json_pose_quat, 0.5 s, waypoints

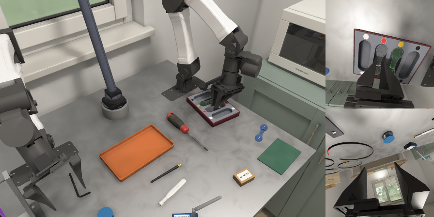R 295 -307 1016, 73 10 -68, -1 99 13, 75. L 241 285 928, 6 -12 -99, -98 18 -8, 13. Camera 697 -358 1586, -57 49 -66, 65 76 0
{"right": {"position": [0.295, -0.307, 1.016], "rotation": [0.397, 0.021, 0.915, 0.064], "gripper": 0.075}, "left": {"position": [0.241, 0.285, 0.928], "rotation": [0.015, 0.637, -0.768, 0.063], "gripper": 0.013}}

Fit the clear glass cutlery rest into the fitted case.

{"left": {"position": [0.242, 0.285, 0.928], "rotation": [0.015, 0.637, -0.768, 0.064], "gripper": 0.028}}
